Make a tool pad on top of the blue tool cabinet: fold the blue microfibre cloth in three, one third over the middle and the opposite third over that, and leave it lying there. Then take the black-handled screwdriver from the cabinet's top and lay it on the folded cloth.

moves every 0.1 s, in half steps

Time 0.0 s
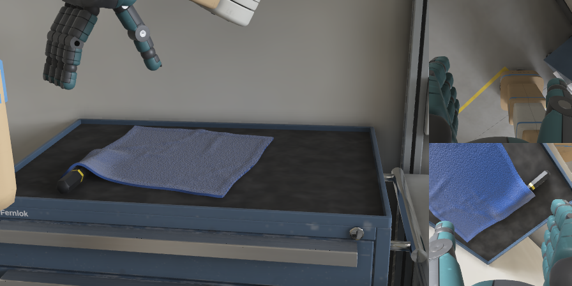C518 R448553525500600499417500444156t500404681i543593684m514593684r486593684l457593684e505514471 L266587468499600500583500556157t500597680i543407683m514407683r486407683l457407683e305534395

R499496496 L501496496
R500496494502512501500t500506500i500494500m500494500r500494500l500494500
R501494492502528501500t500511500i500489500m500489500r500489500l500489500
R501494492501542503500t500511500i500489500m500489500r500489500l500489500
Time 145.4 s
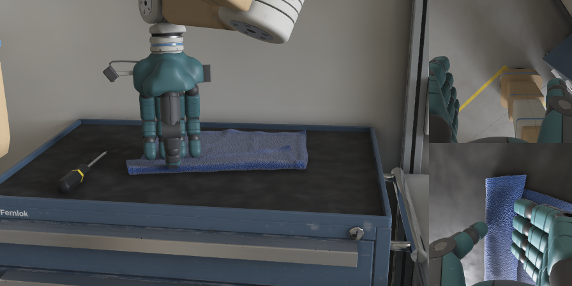C518 R476591516501599486492514599042t500465680i543532683m514532683r486532683l457532683e515518451 L266576468499600500583500556157t500597680i543407683m514407683r486407683l457407683e305523394

R502498482504500499500
R501498479504500499500
R501498479
R501496484502500501500
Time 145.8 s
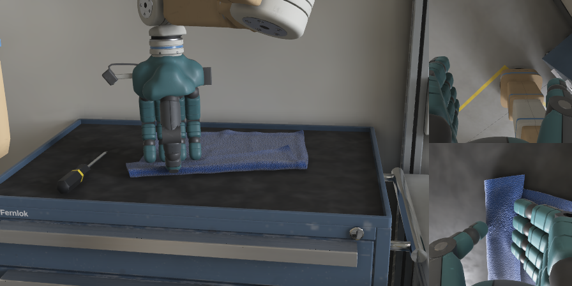C518 R477592512501599489492511599042t500465680i543532683m514532683r486532683l457532683e519516448 L266576468500600500583500556157t500597680i543407683m514407683r486407683l457407683e305523394

hold
hold
hold
hold
R501496498t500503500i500498500m500498500r500498500l500498500
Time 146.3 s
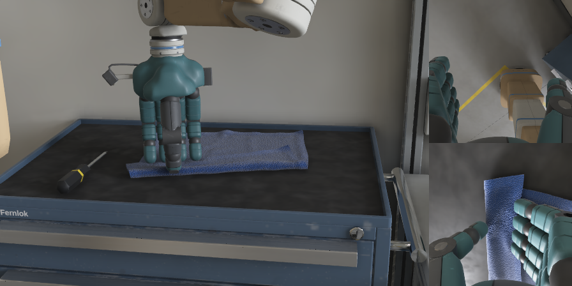C518 R477592512501599489492511599042t500465680i543532683m514532683r486532683l457532683e519515448 L266576468499600500583500556157t500597680i543407683m514407683r486407683l457407683e305523395

R500494500t500505500i500495500m500495500r500495500l500495500
R499494502498500499500
R499494502t500505500i500495500m500495500r500495500l500495500
R499496502498500499500t500505500i500495500m500495500r500495500l500495500
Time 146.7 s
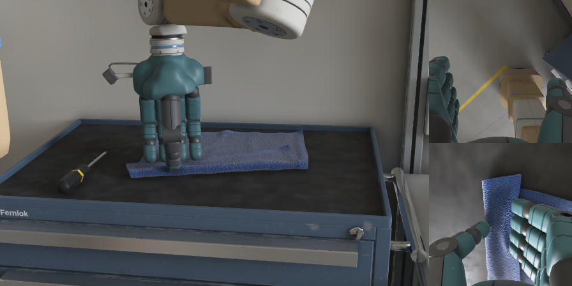C518 R477591513501599488492512599033t500469680i543528683m514528683r486528683l457528683e518516449 L266576468499600500583500556157t500597680i543407683m514407683r486407683l457407683e305523395

R499496502498500499500
R499494502498500499500t500501500i500501500m500501500r500501500l500501500
R500494500t500511497i500496499m500496499r500496499l500496499
R501496496508500501500t500521492i500491497m500491497r500491497l500491497
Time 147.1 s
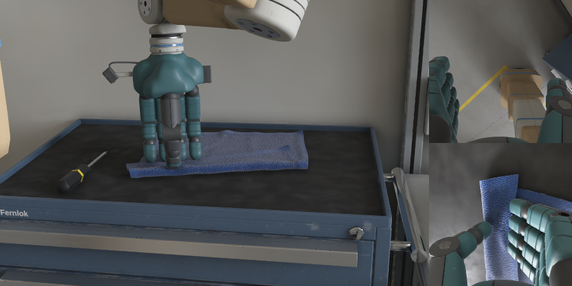C518 R477591514501599487492513599027t500472680i543525683m514525683r486525683l457525683e517517450 L266576468499600500583500556157t500597680i543407683m514407683r486407683l457407683e305523395

R502498494516500501500t500527488i500488496m500488496r500488496l500488496
R503498492521500501500t500520491i500490497m500490497r500490497l500490497
R501498492521500501500t500509497i500495499m500495499r500495499l500495499
R499500491520500503500t500498503i500499501m500499501r500499501l500499501
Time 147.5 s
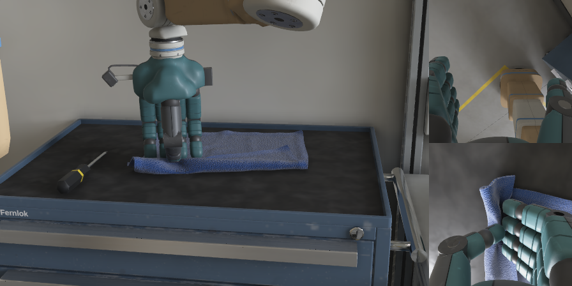C518 R477592513500600500492500600000t500494671i543514680m514514680r486514680l457514680e523513444 L266576468500600500583500556157t500597680i543407683m514407683r486407683l457407683e305523394

R501500492518500502500t500492506i500502502m500502502r500502502l500502502
R500498494510500501500t500490506
R499496496504500501500t500491505i500502502m500502502r500502502l500502502
hold
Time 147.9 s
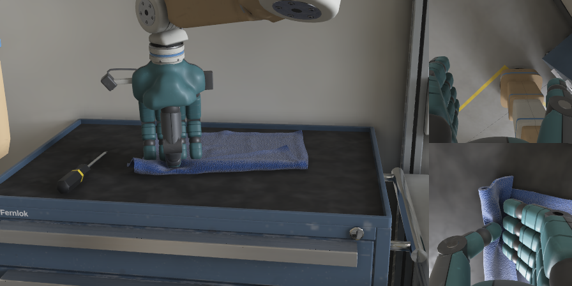C518 R477592513499600509492491599002t500488676i543515682m514515682r486515682l457515682e526510441 L266576468500600500583500556157t500597680i543407683m514407683r486407683l457407683e305523395

Rt500495502
Rt500496502
hold
Rt500501500i500499500m500499500r500499500l500499500
R503496492t500510496i500495499m500495499r500495499l500495499
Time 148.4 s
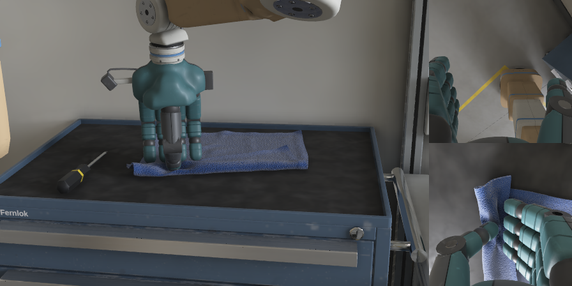C518 R477592513499600509492491599008t500483679i543516683m514516683r486516683l457516683e527510441 L266576468499600500583500556157t500597680i543407683m514407683r486407683l457407683e305523395

R501496490t500520491i500490497m500490497r500490497l500490497
R501496490t500522489i500489496m500489496r500489496l500489496
R501496490t500517492
R501496490t500508497i500495499m500495499r500495499l500495499
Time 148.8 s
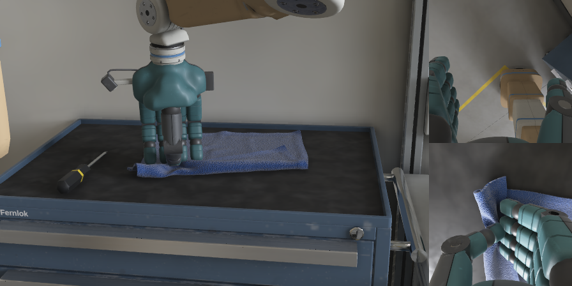C518 R477592511499600509492491599000t500495674i543510681m514510681r486510681l457510681e528509440 L266576468500600500583500556157t500597680i543407683m514407683r486407683l457407683e305523395

R499496491t500503500i500497500m500497500r500497500l500497500
Rt500500501i500499500m500499500r500499500l500499500
Rt500499501i500499500m500499500r500499500l500499500
R501496496t500497502i500500501m500500501r500500501l500500501
Rt500495503i500501501m500501501r500501501l500501501
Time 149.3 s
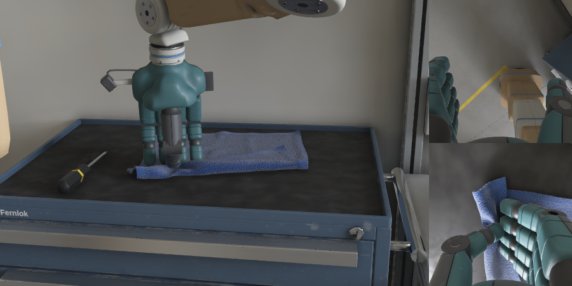C518 R477592511499600509492491599000t500493676i543510682m514510682r486510682l457510682e528508440 L266576468499600500583500556157t500597680i543407683m514407683r486407683l457407683e305523395

Rt500494503
hold
Rt500496502
hold
Rt500497501
hold
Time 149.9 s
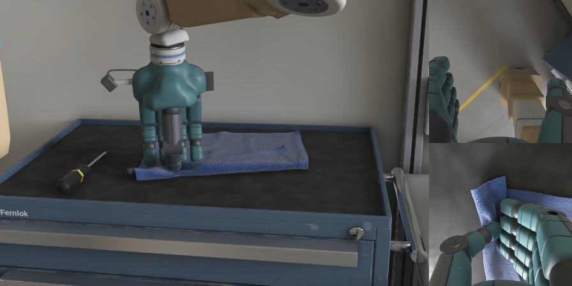C518 R477592511499600509492491599000t500487679i543511683m514511683r486511683l457511683e528508440 L266576468499600500583500556157t500597680i543407683m514407683r486407683l457407683e305523395

Rt500499500
Rt500508497i500497499m500497499r500497499l500497499
Rt500518492i500493497m500493497r500493497l500493497
Rt500524486i500489495m500489495r500489495l500489495
Rt500521488i500490496m500490496r500490496l500490496
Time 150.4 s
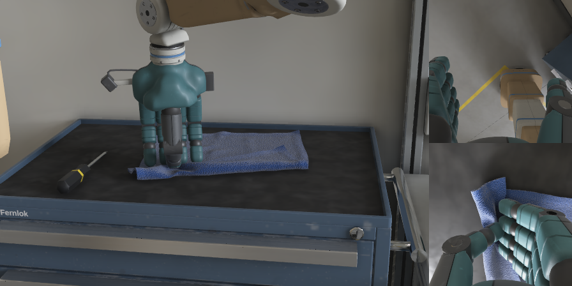C518 R477592511499600509492491599000t500494676i543507682m514507682r486507682l457507682e528508440 L266576468499600500583500556157t500597680i543407683m514407683r486407683l457407683e305523395

hold
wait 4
R500484500498500499500
R499474502
R499470504498500499500
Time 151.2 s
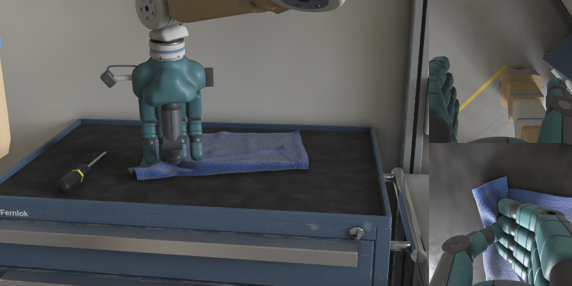C518 R477591511499600508492492599000t500494676i543507682m514507682r486507682l457507682e528506441 L266576468499600500583500556157t500597680i543407683m514407683r486407683l457407683e305523395

R499470504496500499500
R501472504
R501474503498500499500
R500482500
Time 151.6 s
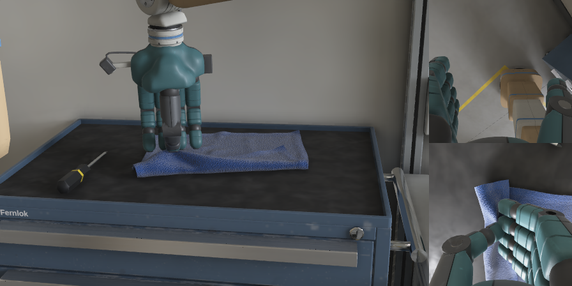C518 R477585513500600506492494600000t500494676i543507682m514507682r486507682l457507682e528502444 L266576468499600500583500556157t500597680i543407683m514407683r486407683l457407683e305523395

hold
hold
R503494499506500506500
R507490505513502511500
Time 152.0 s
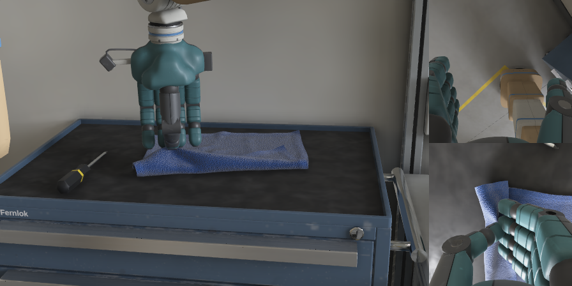C518 R477584513498600507492493599000t500494676i543507682m514507682r486507682l457507682e529500444 L266577468500600500583500556157t500597680i543407683m514407683r486407683l457407683e305523395

R510486508520502515500
R511484510525504519500
R512484515529504521500
R511488517528504518500
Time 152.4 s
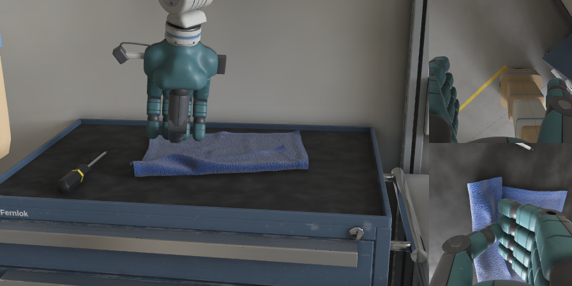C518 R479582517486596524498475597000t500494676i543507682m514507682r486507682l457507682e535481442 L266576468500600500583500556157t500597680i543407683m514407683r486407683l457407683e305523395

R511496518525506513500
R512502521520506509500
R509502511511504504500
hold
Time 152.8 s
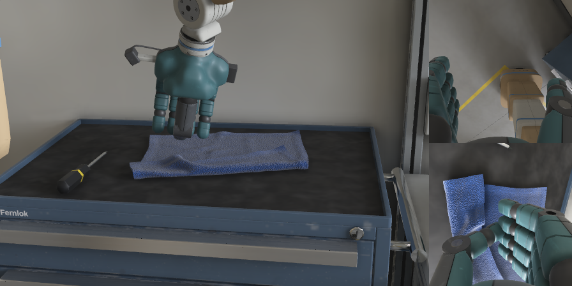C518 R481583522481590538503462592000t500494676i543507682m514507682r486507682l457507682e536479439 L266576468500600500583500556157t500597680i543407683m514407683r486407683l457407683e305523395

R499494496502500501500
Rt500518491
Rt500513494i500494498m500495498r500495498l500494498
R500494494t500509496i500496499m500497499r500497499l500496499
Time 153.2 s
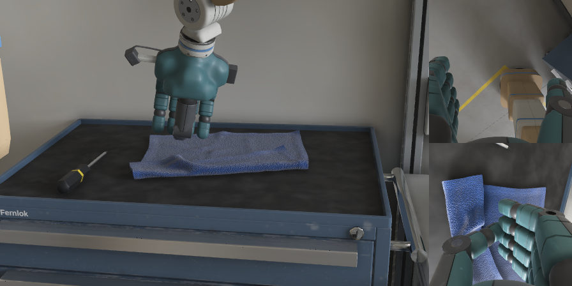C518 R481583522480590539503461592000t500493676i543507682m514507682r486507682l457507682e536479439 L266576468499600500583500556157t500597680i543407683m514407683r486407683l457407683e305523395

R500494494498488499500t500504497i500499499m500501499r500501499l500499499
R500492494495472496500t500490501i500509501m500511501r500511501l500509501
R501492496493456491500t500477503i500517501m500517501r500517501l500517501
R501490496491442489500t500475504i500518501m500514501r500514501l500518501
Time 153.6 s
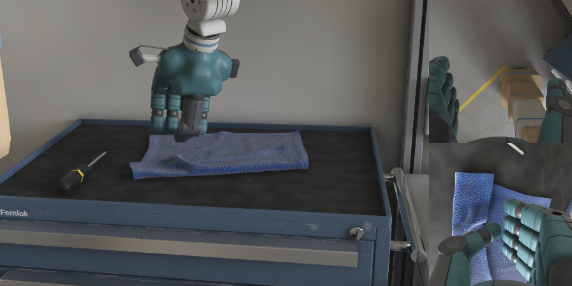C518 R481583521476592531484465592002t500487677i543515683m514515683r486515683l457515683e535478441 L266576468499600500583500556157t500597680i543407683m514407683r486407683l457407683e305523395

R500490494490432486500i500512501m500514501r500514501l500512501
R496490492491426484500t500489502m500507501r500507501
R494490492493424483500
R497490490498424482500
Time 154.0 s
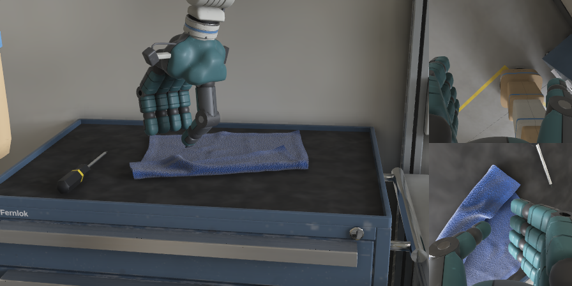C518 R480582520475596511435475571032t500470680i543527684m514527684r486527684l457527684e533486444 L266576468499600500583500556157t500597680i543407683m514407683r486407683l457407683e305523395

R497492490500424483500t500499500m500501500r500501500
R497492490501424485500
R496492492503424486500t500501500m500500499r500500499
R498494493504424489500
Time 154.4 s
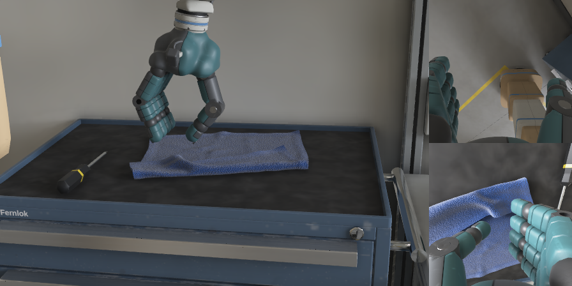C518 R479581519484599498402484515032t500469680i543527684m514527684r486527684l457527684e529494448 L266576468499600500583500556157t500597680i543407683m514407683r486407683l457407683e305523394

R498496493505422493500
R499496491506422496500
R499496491505422498500
R498498493502424501500
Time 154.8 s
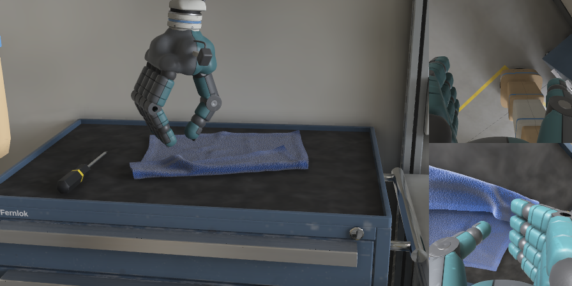C518 R479581518488599493411486456032t500470680i543527683m514527683r486527683l457527683e526499449 L266576468499600500583500556157t500597680i543407683m514407683r486407683l457407683e305523394

R498500493501424503500
R499500496499422502500
R498500493497422501500
R498500495495424502500
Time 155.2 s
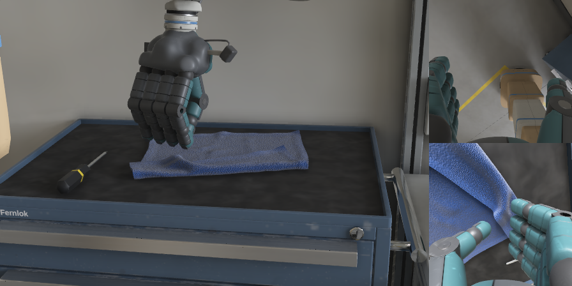C518 R479582517492599486452484414032t500470680i543527683m514527683r486527683l457527683e522505452 L266576468499600500583500556157t500597680i543407683m514407683r486407683l457407683e305523395

R498500495493426502500
R498500493496430501500
R498500493496440499500
R500498494496454499500
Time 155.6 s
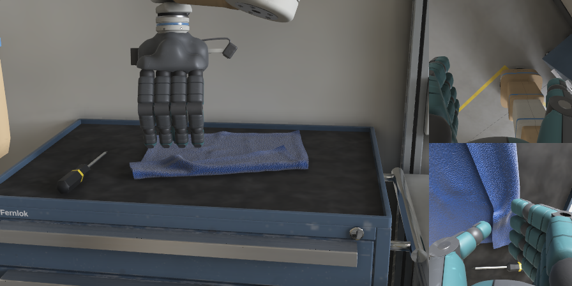C518 R478583517499598480494480402032t500470680i543527683m514527683r486527683l457527683e517512455 L266576468499600500583500556157t500597680i543407683m514407683r486407683l457407683e305523394

R499498496498474499500
R499496496500490500500
hold
hold
R501498496
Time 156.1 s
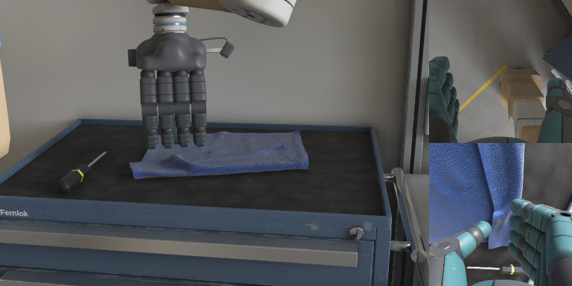C518 R478583517501598479507479402032t500470680i543527683m514527683r486527683l457527683e515513455 L266576468499600500583500556157t500597680i543407683m514407683r486407683l457407683e305523394

R501508496
R499518496
R498522495
R499522496503502499500
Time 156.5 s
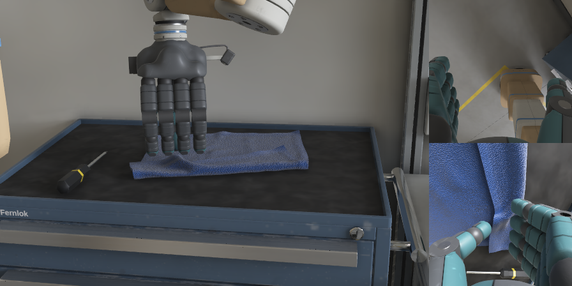C518 R478587516501598479506479402032t500470680i543527683m514527683r486527683l457527683e514516455 L266576468499600500583500556157t500597680i543407683m514407683r486407683l457407683e305523394

R499520496
R500518494
R499512489
R501506484
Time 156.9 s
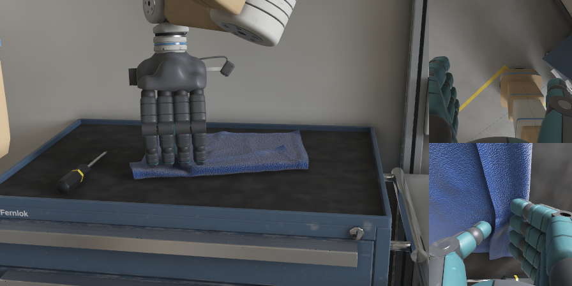C518 R478591516501598480505480402032t500470680i543527683m514527683r486527683l457527683e513519453 L266576468499600500583500556157t500597680i543407683m514407683r486407683l457407683e305523394

R503500480
R502496477
R501496479
R501496479t500499500
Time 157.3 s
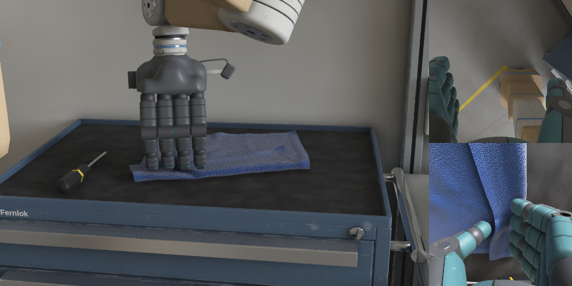C518 R478592513501598480506480402032t500470680i543527683m514527683r486527683l457527683e515518451 L266576468500600500583500556157t500597680i543407683m514407683r486407683l457407683e305523394

R500492481
R501488484
R501484484
R501482485
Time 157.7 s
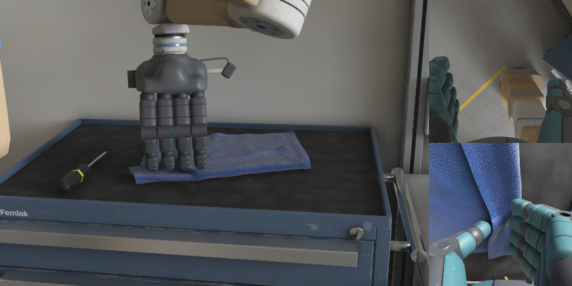C518 R478591509502598480505480402032t500469680i543527683m514527683r486527683l457527683e518516449 L266577468500600500583500556157t500597680i543407683m514407683r486407683l457407683e305523395

R501482485
R501484485
hold
R499494496
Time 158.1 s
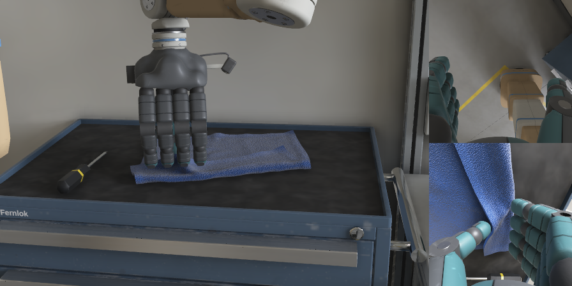C518 R479588507501598480505480402032t500469680i543527683m514527683r486527683l457527683e521513448 L266576468500600500583500556157t500597680i543407683m514407683r486407683l457407683e305523395

hold
hold
R503494492508500501500
R504494489516498501500
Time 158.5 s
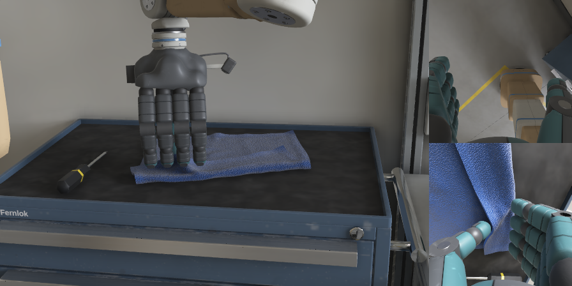C518 R479588507501598482505482402032t500469680i543527683m514527683r486527683l457527683e522512448 L266577468500600500583500556157t500597680i543407683m514407683r486407683l457407683e305523395

R503494486523496502500
R503494486525496502500
R503494486523498502500
R499494489518498502500
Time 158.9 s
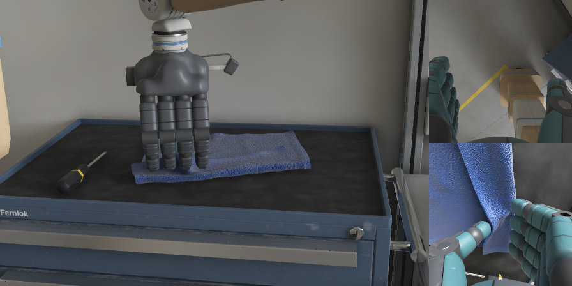C518 R479588504501600499508499400032t500469680i543527683m514527683r486527683l457527683e530502442 L266576468500600500583500556157t500597680i543407683m514407683r486407683l457407683e305523395

R500494494
hold
hold
hold
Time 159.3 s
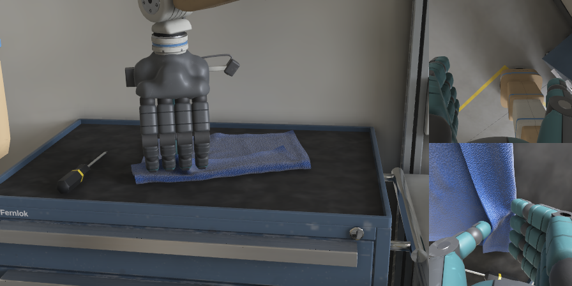C518 R479588504500600503508503400032t500469680i543527683m514527683r486527683l457527683e531499441 L266577468500600500583500556157t500597680i543407683m514407683r486407683l457407683e305523395

R499494496502500501500
Rt500503500i500498500m500498500r500498500l500498500
R501496498t500505500i500495500m500495500r500495500l500495500
R502496501
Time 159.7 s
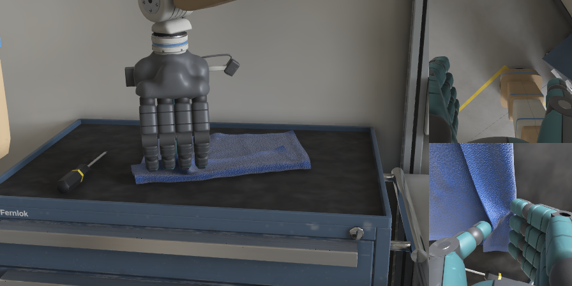C518 R479588504500600504508504400031t500470680i543527683m514527683r486527683l457527683e532498441 L266576468499600500583500556157t500597680i543407683m514407683r486407683l457407683e305523395

R501496503t500505500i500495500m500495500r500495500l500495500
R499496504t500505500i500495500m500495500r500495500l500495500
R499496502t500505500
R499494502t500505500i500495500m500495500r500495500l500495500
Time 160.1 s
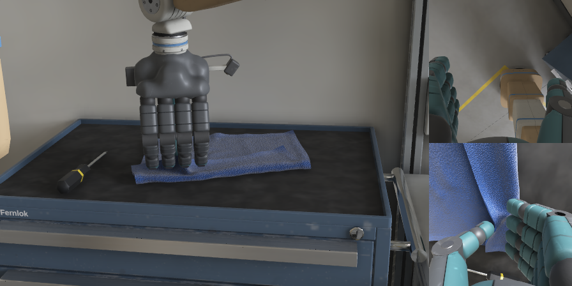C518 R479588506500600503508503400018t500476680i543520683m514520683r486520683l457520683e531499441 L266576468499600500583500556157t500597680i543407683m514407683r486407683l457407683e305523395

R499494502t500505500i500496500m500496500r500496500l500496500
R499496502t500505500i500496500m500496500r500496500l500496500
R501496503t500505500i500496500m500496500r500496500l500496500
R501496503t500505500i500496500m500496500r500496500l500496500
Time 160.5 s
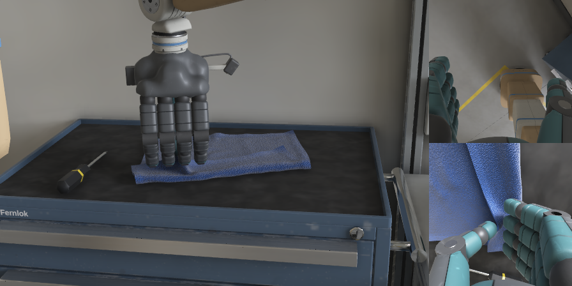C518 R479588507500600503508503400010t500480680i543516683m514516683r486516683l457516683e530500442 L266576468499600500583500556157t500597680i543407683m514407683r486407683l457407683e305523395

R499494502t500505500i500496500m500496500r500496500l500496500
R499494502t500505500i500496500m500496500r500496500l500496500
Rt500505500i500496500m500496500r500496500l500496500
Rt500505500i500496500m500496500r500496500l500496500
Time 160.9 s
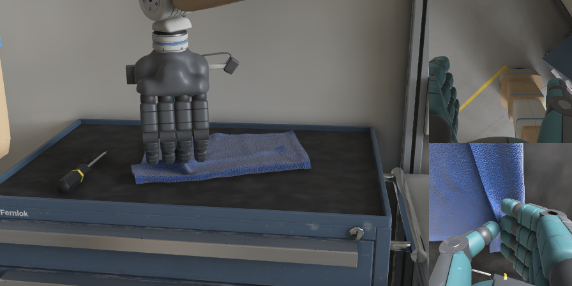C518 R479588508500600503508503400000t500485680i543511683m514511683r486511683l457511683e530501442 L266576468499600500583500556157t500597680i543407683m514407683r486407683l457407683e305523395

Rt500505500i500495500m500495500r500495500l500495500
Rt500505500i500495500m500495500r500495500l500495500
Rt500505500i500495500m500495500r500495500l500495500
Rt500502500i500499500m500499500r500499500l500499500
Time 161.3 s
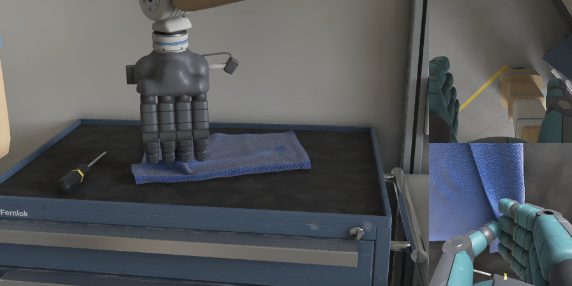C518 R479588508500600503508503400000t500488681i543506684m514506684r486506684l457506684e530501442 L266576468499600500583500556157t500597680i543407683m514407683r486407683l457407683e305523395

Rt500513495i500495498m500495498r500495498l500495498
Rt500524487i500490495m500490495r500490495l500490495
Rt500530482i500486494m500486494r500486494l500486494
Ri500487494m500487494r500487494l500487494
R501494498
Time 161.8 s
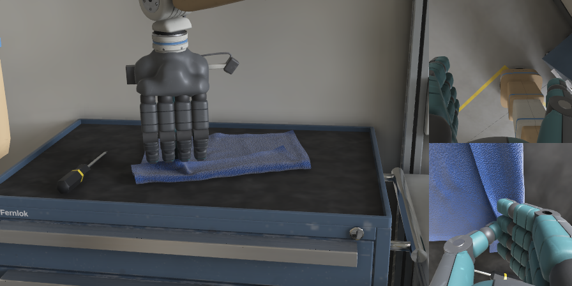C518 R479588508500600503508503400000t500492680i543505683m514505683r486505683l457505683e530501442 L266576468499600500583500556157t500597680i543407683m514407683r486407683l457407683e305523395

R501482496t500527484
R504468495
R505462493
R506462494500502500500
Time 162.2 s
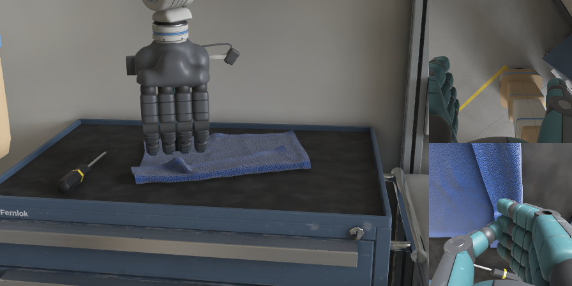C518 R479583508500600504508504400000t500492680i543505683m514505683r486505683l457505683e532493444 L266576468499600500583500556157t500597680i543407683m514407683r486407683l457407683e305523395

R507462498
R508464503
R510466508t500498500i500503500m500503500r500503500l500503500
R511468510
